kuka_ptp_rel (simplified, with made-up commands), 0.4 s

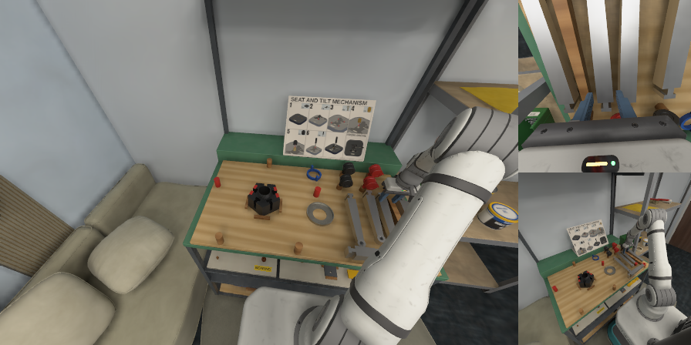R joints 33 39 97 7 37 142, 566 -309 97, 14 0 -99, 1 100 0, 42. Torso joints 497. Base. Camera 5 161 737, 71 10 -70, 14 -99 0

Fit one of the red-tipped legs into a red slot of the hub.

PTP_REL {A1 -0.22, A2 4.13, A3 -0.58, A4 0.63, A5 -3.54, A6 -0.56}
